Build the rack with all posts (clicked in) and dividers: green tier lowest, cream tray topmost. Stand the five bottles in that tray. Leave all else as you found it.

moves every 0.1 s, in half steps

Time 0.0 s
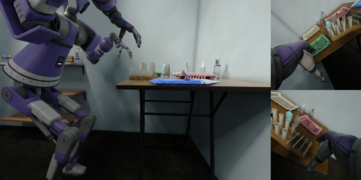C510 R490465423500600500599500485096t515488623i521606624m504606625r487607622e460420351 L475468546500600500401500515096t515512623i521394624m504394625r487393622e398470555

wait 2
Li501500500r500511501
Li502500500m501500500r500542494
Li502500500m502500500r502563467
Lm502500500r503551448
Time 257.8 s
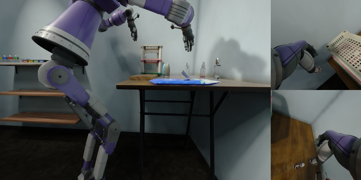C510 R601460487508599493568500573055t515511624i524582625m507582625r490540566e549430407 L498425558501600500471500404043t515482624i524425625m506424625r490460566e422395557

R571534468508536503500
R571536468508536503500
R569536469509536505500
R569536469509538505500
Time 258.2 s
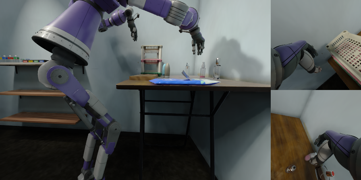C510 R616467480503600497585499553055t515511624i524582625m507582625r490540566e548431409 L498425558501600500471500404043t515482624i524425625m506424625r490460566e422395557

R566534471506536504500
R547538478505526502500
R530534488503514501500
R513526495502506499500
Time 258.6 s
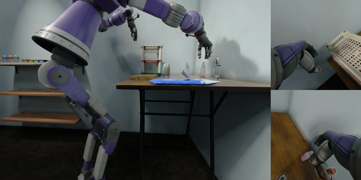C510 R624475476500600500592500538055t515511624i524582625m507582625r490540566e548431414 L498425558501600500471500404043t515482624i524425625m506424625r490460566e422396557

R506512500
R500506500
R498504501
Re505494496
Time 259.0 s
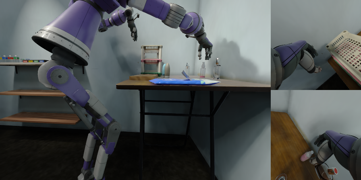C510 R625476476501600500592499538055t515511624i524582625m507582625r490540566e548432414 L498425558501600500471500404043t515482624i524425625m506424625r490460566e422395557

hold
hold
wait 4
L501500502
hold
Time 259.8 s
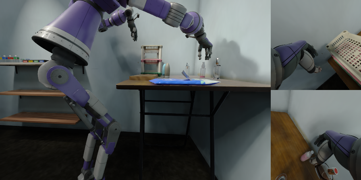C510 R625476476501600500592499538055t515511624i524582625m507582625r490540566e548431414 L498425558501600500471500404043t515482624i524425625m506424625r490460566e422396557

hold
hold
R505530502t500505500i500495500m500495500
R508562503499500498500
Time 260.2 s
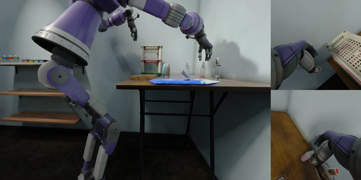C510 R625480476501600500593499538051t515514625i523579625m507579625r490540566e548431415 L498425558501600500471500404043t515482624i524425625m506424625r490460566e422396557

R506584504t500505500i500495500m500495500 L502500499
R503576503t500504500i500495500m500495500
R500560500t500504500i500495500m500495500
R500536500t500504500i500495500m500495500
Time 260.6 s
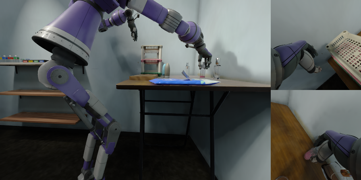C510 R626494477502600500592499538039t515519625i523573625m507573625r490540566e545436420 L499425558501600500471500404043t515482624i524425625m506424625r490460566e422396557

R500520500t500504500i500495500m500495500
Rt500504500i500495500m500495500
Rt500505500i500495500m500495500
Rt500505500i500495500m500495500
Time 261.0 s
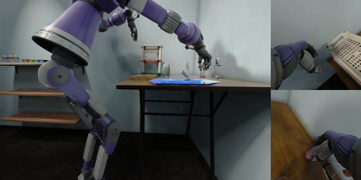C510 R626496477502600500592498538030t515523625i524568626m507567626r490540566e545436421 L499424558501600500471500404043t515482624i524425625m506424625r490460566e422396557

Rt500500499i500497500m500495500
Rt500504499m500498499
Rt501509498i500497499m499498498r500501498
Rt501515497i499496498m499497498r500500497
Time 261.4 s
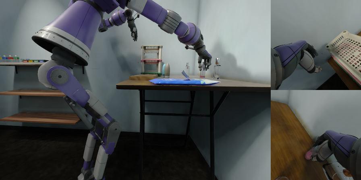C510 R626496477502600500592498538028t515523624i524566626m506566625r490541565e545436421 L499425558501600500471500404043t515482624i524425625m506424625r490460566e422396557

Rt501513497i499495498m500496498r500500497
Rm500494499r500500497
Ri499493499m500494498r500500497
Rr500500497
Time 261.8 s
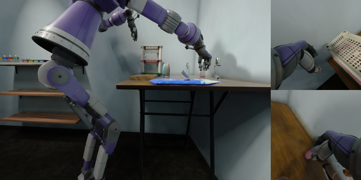C510 R626496477502600500592498538027t515525624i524567625m506566625r490540561e545436421 L499425558501600500471500404043t515482624i524425625m506424625r490460566e422396557

Rt500511498r500501497
hold
R500496500r500501497
R500480500
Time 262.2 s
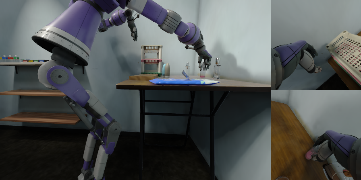C510 R626495477502600500592498538027t515524624i523566626m506566625r490542557e545436421 L499425558501600500471500404043t515482624i524425625m506424625r490460566e422396557

R500458500
R500436500i499495498r500501499
R500422500
R500432500
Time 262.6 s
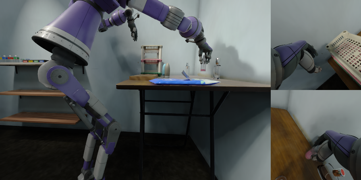C510 R626482477502600500592498538027t515524624i523566625m506566625r490542556e547433417 L499424558501600500471500404043t515482624i524425625m506424625r490460566e422396557

R500448500
R500472500
hold
hold
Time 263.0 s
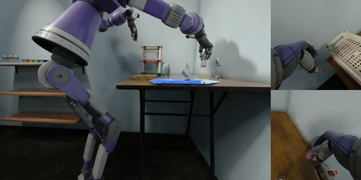C510 R626477477502600500592498538027t515524624i523566625m506566625r490543556e548431416 L499425558501600500471500404043t515482624i524425625m506424625r490460566e422396557

hold
B499500505
B493501518
B486502536
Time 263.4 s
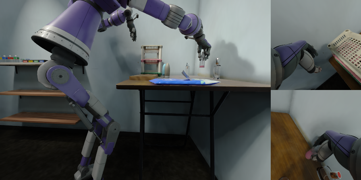C510 R624478482501600500591499541027t515524624i523566625m506566625r490543556e547431418 L494425559500600500474500403043t515482624i524425625m506424625r490460566e419396557

R496496500 L496498500500500500500 B479502553
L493498499 B476502562
B476502563
B479502557
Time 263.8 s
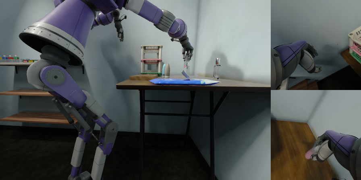C510 R603477509502600500583498556027t515524624i523566625m506566625r490543556e540431432 L462425562501600500491500400043t515482624i524425625m506424625r490460566e391396548

B484501542
B491500524
hold
hold
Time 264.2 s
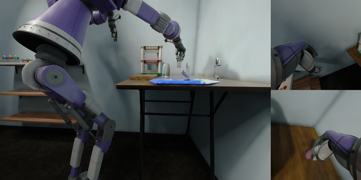C510 R596477517502600500579498561027t515524624i523566625m506566625r490543556e536431438 L452424562501600500498500400043t515482624i524425625m506424625r490460566e377396541

hold
hold
hold
hold
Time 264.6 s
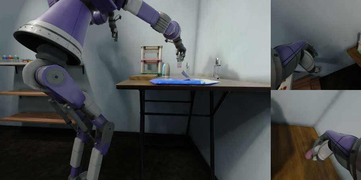C510 R596477517502600500579498561027t515524624i523566625m506566625r490543556e537431438 L452425562500600500497500400043t515482624i524425625m506424625r490460566e378396542

hold
R490484508500498500500
R476464516500494500500
R463440526500492500500
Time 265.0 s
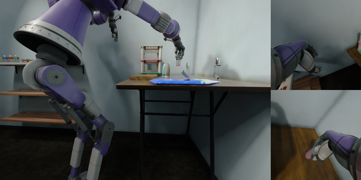C510 R593472519502600500578498563027t515524624i523566625m506566625r490543556e537430438 L452425562500600500497500400043t515482624i524425625m506424625r490460566e378396542

R455426532500490500500
R449416539500488500500
R447414539498486501500
R445412540499486503500
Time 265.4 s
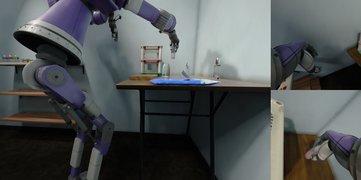C510 R582455527502600500572499570027t515524624i523566625m506566625r490543556e537425441 L452425562500600500497500400043t515482624i524425625m506424625r490460566e378396542

R445414540501486502500
R445416540500488500500
R442416543500486500500
R439424547498486501500
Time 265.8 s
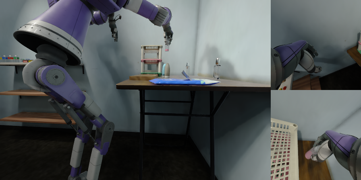C510 R571437536501600500565499576027t515524624i523566625m506566625r490543556e535418449 L452425562500600500497500400043t515482624i524425625m506424625r490460566e378396542

R434434549499486503500e477454544
R425444555501484502500e473458546
R422454558500480500500e467464546
R416466563500478500500e460470549
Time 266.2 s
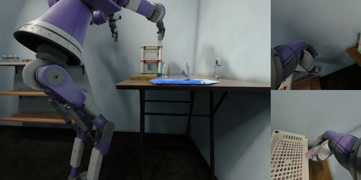C510 R555426547501600500555500584027t515524624i523566625m506566625r490543556e529409458 L452425562500600500497500400043t515482624i524425625m506424625r490460566e378396542

R415476561500478500500
R413480562500478500500
R416482563500480500500
R420490559501482502500
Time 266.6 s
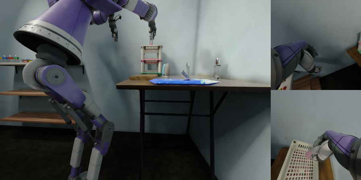C510 R537422560500600500541500591027t515524624i523566625m506566625r490543556e519403468 L452425562500600500497500400043t515482624i524425625m506424625r490460566e378395541

R434502549501484502500
R462522529500490500500
R487534510
R500530500
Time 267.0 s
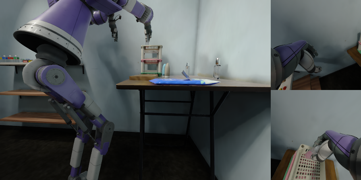C510 R530427565500600500536500593027t515524624i523566625m506566625r490543556e512403473 L452425562500600500497500400043t515482624i524425625m506424625r490460566e378395541

R502516499
R500506500
R500504500
R500502500
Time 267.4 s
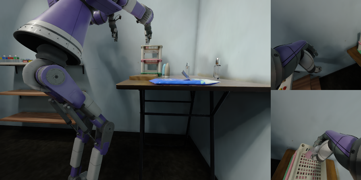C510 R530429565500600500536500593027t515524624i523566625m506566625r490543556e513405472 L452425562500600500497500400043t515482624i524425625m506424625r490460566e378395541

hold
hold
R503512497
R505526496
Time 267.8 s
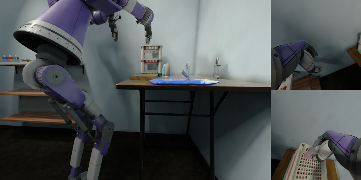C510 R531430565500600500536500593027t515524624i523566625m506566625r490543556e514406472 L452425562500600500497500400043t515482624i524425625m506424625r490460566e378395541

R505538496
R504540498
R500536500
R500524500
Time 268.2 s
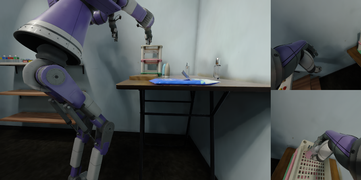C510 R531438564500600500536500593027t515524624i523566625m506566625r490543556e515411471 L452425562500600500497500400043t515482624i524425625m506424625r490460566e378395541

R500516500
R500514500
hold
hold
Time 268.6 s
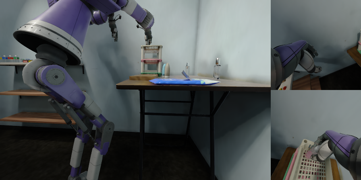C510 R531439564500600500536500593026t515524624i523566625m506566625r490543556e515413470 L452425562501600500497500400043t515482624i524425625m506424625r490460566e378395541

hold
Rt500509498i500496499m500497499
R500504500t500503500i500499500m500499500
Rt500499500i500501500m500501500
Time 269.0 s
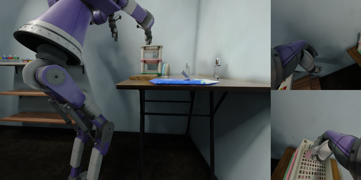C510 R531439564500600500536500593028t515523624i524566625m506566625r490543556e515413470 L452425562500600500497500400043t515482624i524425625m506424625r490460566e378395541

Rt500499500i500501500m500501500
R500502500t500498500i500502500m500502500
R500498500t500498500i500503500m500503500
R500478500t500495500i500506500m500508500r500499502
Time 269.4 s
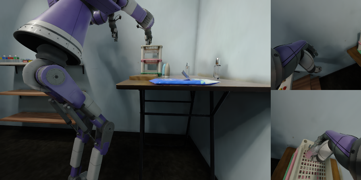C510 R531439564500600500536500593033t514521624i523569625m506569625r490543556e515413471 L452425562500600500497500400043t515482624i524425625m506424625r490460566e378395541

R500452500t500490500i500512500m500513500r500499505
R502422499t500490500i500512500m500512500r500498506
R507410497500502500500r500498506
R537438485500512500500r500499505
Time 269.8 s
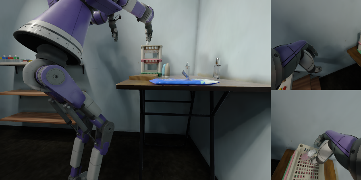C510 R532423564500600500537500593056t514511624i524582625m506582625r490540563e513404472 L452425562500600500497500400043t515482624i524425625m506424625r490460566e378395541

R570484471500520500500t501499500
R595520463500526500500r500500502e537504474
R601534461500528500500r500500501
R599542457500530500500
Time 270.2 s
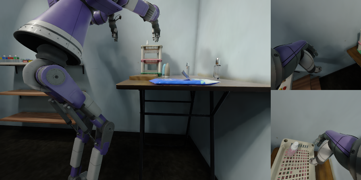C510 R551427556500600500554500584057t515510624i524582625m506582625r490540566e519402468 L452425562500600500497500400043t515482624i524425625m506424625r490460566e378395541

R595544452500532500500
R588546446500534500500
R582548438499536498500
R571552432499538498500
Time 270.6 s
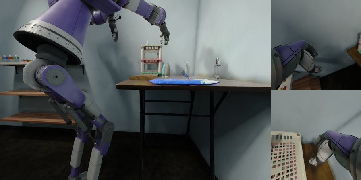C510 R569437545500600500573500568057t515510624i524582625m506582625r490540566e526409461 L452425562501600500497500400043t515482624i524425625m506424625r490460566e378395541

R560552425500538500500
R544554419500540500500e542548435
R530552416500540500500
R514552410500540500500
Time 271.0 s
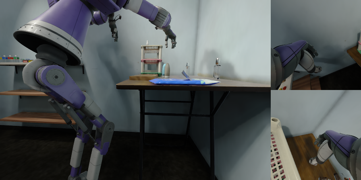C510 R578448528500600500589500545057t515510624i524582625m506582625r490540566e535419448 L452425562500600500497500400043t515482624i524425625m506424625r490460566e378396542

R500548407500538500500
R484550405498538501500
R471552404498538501500
R459552407499536503500
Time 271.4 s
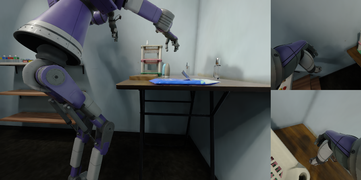C510 R574458508501600501598499519057t515510624i524582625m506582625r490540566e539430432 L452425562501600500497500400043t515482624i524425625m506424625r490460566e378396542

R452552410499532503500e506536430
R444552411499530503500
R441550414498528501500
R440548417498528501500
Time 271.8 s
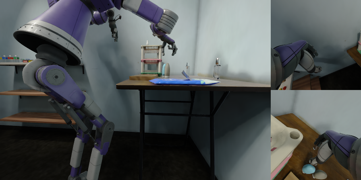C510 R563469490501600501600499498057t515510624i524582625m506582625r490540566e540438418 L452425562500600500497500400043t515482624i524425625m506424625r490460566e378396542

R443546424499526503500
R460546450499518503500
R478546472499510503500
R492532490e497506493
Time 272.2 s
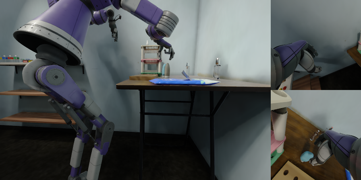C510 R556478480500600501599500487057t515510624i523582625m506582625r490540566e538443410 L452425562500600500497500400043t515482624i524425625m506424625r490460566e378396542

R497516499
R501506502498500501500
hold
R500502500
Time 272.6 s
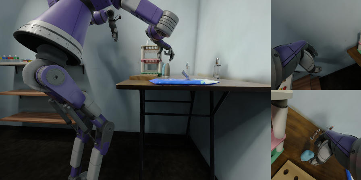C510 R556479480500600500599500487057t515510624i524582625m506582625r490540566e538443409 L452425562500600500497500400043t515482624i524425625m506424625r490460566e378396542

hold
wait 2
R501524502t500505500i500495500m500495500
R502550504
R499562503500498500500t500505500i500495500
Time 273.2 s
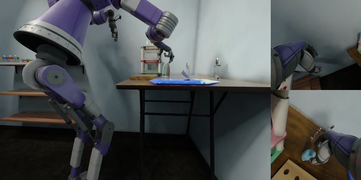C510 R556484481500600500599500487050t515514624i523579625m506579625r490540566e537445409 L452425562500600500497500400043t515482624i524425625m506424625r490460566e378396542

R501556502t500504500i500495500m500496500
R500542500t500504500m500496500
R500530500t500504500i500496500m500496500
Rt500504500i500496500m500496500
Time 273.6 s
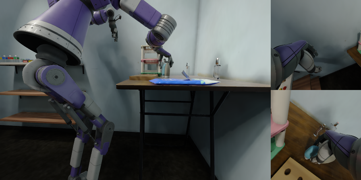C510 R556493481500600500599500487040t515518624i523573625m506574625r490540566e535448408 L452425562500600500497500400043t515482624i524425625m506424625r490460566e378396542

Rt500504500i500496501m500496501
R500500500t500504500i500496501m500496501
Rt499505500i500495500m500495500
Rt499505500i500493500m500494500
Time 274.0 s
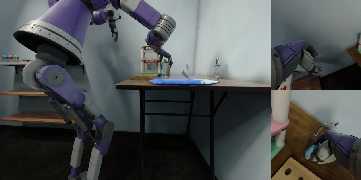C510 R556494481500600500599500487031t515523625i523568626m506569626r490540566e534448408 L452425562500600500497500400043t515482624i524425625m506424625r490460566e378396542

Rt500505500i500493500m500494500
Rt500501500i500499500m500499500
Rt501506499i500498499m500498499
Rt501511497i499497498m500497498r500500497
